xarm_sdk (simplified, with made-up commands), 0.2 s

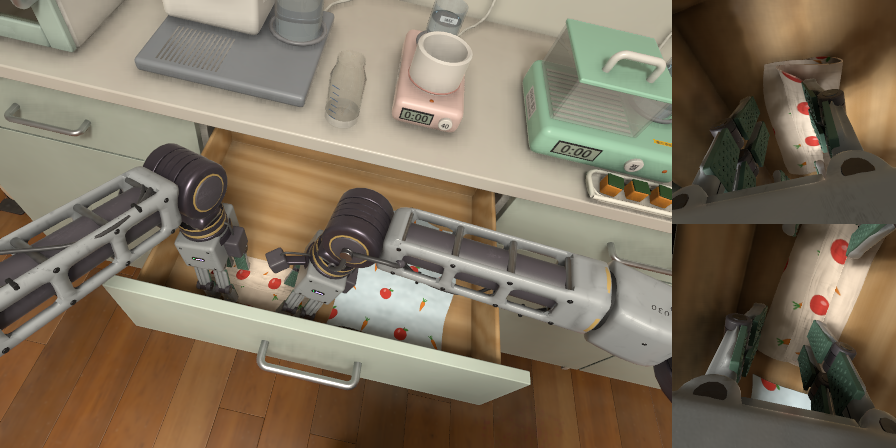R 450 335 720, -6 27 -96, 100 0 -6, 46. L 460 456 722, -4 -14 -99, 100 -2 -4, 48. Camera 188 304 1354, 55 -1 -83, 18 -98 13
right.set_servo_cartesian([450.2, 335.4, 720.0, -176.4, -15.6, 88.9])
right.set_gripper_position(351)
left.set_servo_cartesian([459.6, 455.7, 721.9, -178.0, 8.1, 89.3])
left.set_gripper_position(367)

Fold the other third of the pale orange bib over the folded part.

right.set_servo_cartesian([452.9, 333.9, 722.3, -176.3, -16.2, 88.9])
right.set_gripper_position(328)
left.set_servo_cartesian([462.0, 455.3, 726.0, -177.1, 7.6, 89.4])
left.set_gripper_position(345)
